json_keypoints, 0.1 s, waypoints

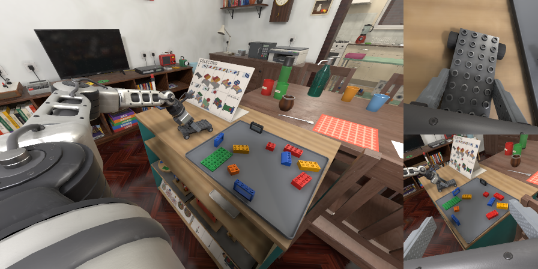R 340 -135 381, 51 77 -38, 85 -53 4, 110. L 508 534 32, 58 -16 -80, -28 -96 0, 63. Base. Head 46 36. Camera 101 63 431, 56 58 -59, 72 -70 0
{"right": {"points": [279.3, -227.4, 426.4, 285.0, -100.0, 377.7, 395.0, -169.0, 383.5]}, "left": {"points": [438.6, 553.3, 128.2, 496.8, 493.8, 32.3, 519.5, 573.3, 32.4]}, "base": [0.0, 0.0, 0.000], "head": [0.802, 0.629]}

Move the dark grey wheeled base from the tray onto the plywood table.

{"right": {"points": [279.5, -226.5, 426.2, 285.2, -99.1, 377.6, 395.2, -168.1, 383.3]}, "left": {"points": [438.2, 553.9, 127.4, 494.0, 487.3, 31.3, 520.8, 581.2, 31.5]}, "head": [0.797, 0.621]}
